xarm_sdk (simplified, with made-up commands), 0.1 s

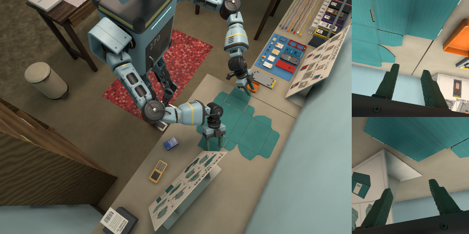R 609 -309 87, 40 -56 -72, 65 73 -20, 62. L 642 102 106, 66 -2 -75, 4 100 1, 38. Base. Camera 598 -639 1120, -23 33 -92, 86 52 -3
right.set_servo_cartesian([608.5, -308.8, 86.8, -164.4, 41.6, 148.6])
right.set_gripper_position(480)
left.set_servo_cartesian([641.8, 102.1, 105.8, 179.6, 41.0, 177.2])
left.set_gripper_position(295)
base.move(0.0, 0.0, 0.0)

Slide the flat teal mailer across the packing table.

right.set_servo_cartesian([600.1, -315.2, 81.9, -158.1, 44.1, 137.0])
left.set_servo_cartesian([641.9, 102.1, 106.0, 179.6, 41.1, 177.2])
base.move(-0.2, -0.1, 0.0)
